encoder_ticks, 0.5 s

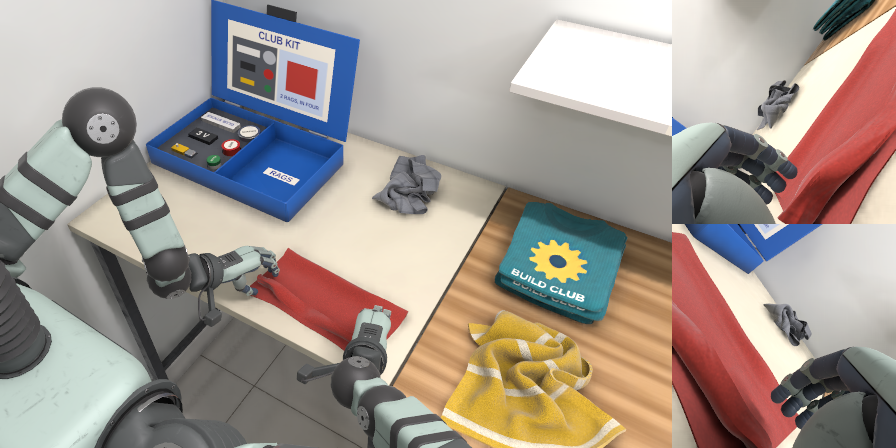R joints 119 70 27 137 -9 41 -90, 455 -205 29, 38 12 -92, 86 30 40, 38, tips 13 13 104, 18 65 105, 4 64 105, -11 63 102. L joints 127 -10 33 131 41 61 25, 456 28 28, 38 -14 -91, -87 27 -41, 38, tips 13 -14 104, 18 -65 105, 3 -65 105, -10 -64 102. Torso joints 640. Base. Camera -35 -469 853, 59 40 -70, 55 -84 -1
3399,2850,2354,3606,1942,2512,1022,38,13,13,104,18,65,105,4,64,105,-11,63,102,3496,1930,2421,3544,2511,2744,2333,38,13,-14,104,18,-65,105,3,-65,105,-10,-64,102,640,0,0,2048

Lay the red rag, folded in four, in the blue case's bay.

3511,2866,2354,3635,2082,2505,1129,38,13,14,105,17,65,105,3,65,105,-11,64,102,3603,2023,2448,3568,2372,2641,2130,38,13,-14,104,18,-65,105,4,-64,105,-10,-65,102,638,0,0,2048
